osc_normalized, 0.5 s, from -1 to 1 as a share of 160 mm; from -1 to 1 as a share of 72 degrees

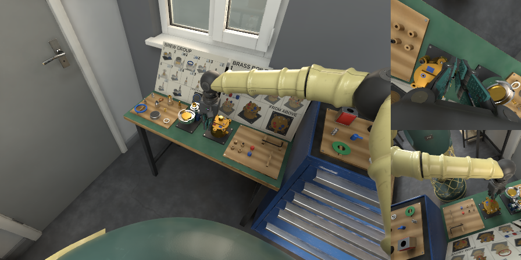R 690 265 840, 0 0 -100, -16 99 0, 9. Camera 121 36 1473, 59 31 -74, 46 -89 0

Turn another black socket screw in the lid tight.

[0.049, 0.107, -0.007, -0.006, -0.002, -0.776, 1.00]
